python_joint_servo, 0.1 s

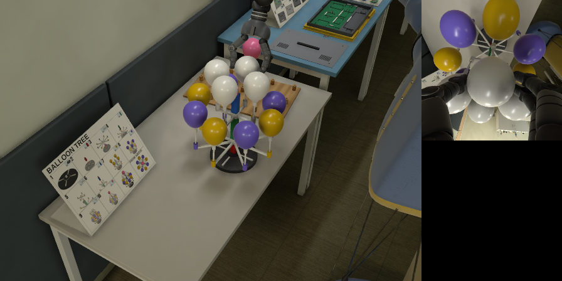R joints 98 67 -99 113 -66 19 -39, 685 -320 1136, 3 46 -89, -100 2 -2, 87, tips 0 -57 176, 15 52 178, -15 52 178. Torso joints 843. Base. Camera 217 1142 2138, 29 -69 -67, -92 -39 -1
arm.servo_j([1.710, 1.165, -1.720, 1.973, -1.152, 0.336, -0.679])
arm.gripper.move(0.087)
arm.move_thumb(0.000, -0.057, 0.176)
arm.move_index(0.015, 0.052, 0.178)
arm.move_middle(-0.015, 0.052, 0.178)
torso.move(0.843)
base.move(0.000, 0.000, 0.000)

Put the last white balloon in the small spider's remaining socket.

arm.servo_j([1.719, 1.164, -1.712, 1.975, -1.163, 0.343, -0.673])
arm.gripper.move(0.092)
arm.move_thumb(0.000, -0.060, 0.176)
arm.move_index(0.015, 0.056, 0.178)
arm.move_middle(-0.015, 0.055, 0.178)
